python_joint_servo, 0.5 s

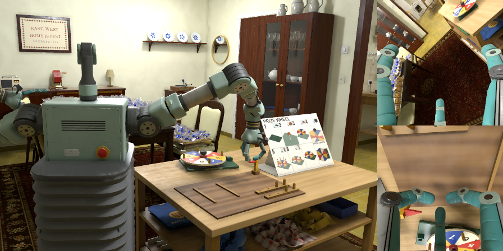R joints 17 123 -59 95 -72 64 50, 195 -680 113, 1 1 -100, 11 99 1, 22, tips 0 -18 132, 17 10 133, -16 10 132. L joints 33 59 11 106 -93 102 -166, 436 310 317, 39 -85 -35, -92 -33 -21, 142, tips 0 82 147, 71 -41 147, -71 -41 147. Torso joints 318. Base. Camera -1226 -270 572, 97 -9 -20, -8 -100 2
right.servo_j([0.303, 2.145, -1.022, 1.657, -1.262, 1.124, 0.876])
right.gripper.move(0.022)
right.move_thumb(0.000, -0.018, 0.132)
right.move_index(0.017, 0.010, 0.133)
right.move_middle(-0.016, 0.010, 0.132)
left.servo_j([0.568, 1.038, 0.196, 1.844, -1.624, 1.773, -2.892])
left.gripper.move(0.142)
left.move_thumb(0.000, 0.082, 0.147)
left.move_index(0.071, -0.041, 0.147)
left.move_middle(-0.071, -0.041, 0.147)
torso.move(0.318)
base.move(0.000, 0.000, 0.000)

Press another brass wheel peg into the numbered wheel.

right.servo_j([0.447, 2.027, -1.319, 1.273, -1.151, 1.183, 0.443])
right.gripper.move(0.021)
right.move_index(0.016, 0.010, 0.133)
left.servo_j([0.569, 1.038, 0.194, 1.841, -1.625, 1.773, -2.893])
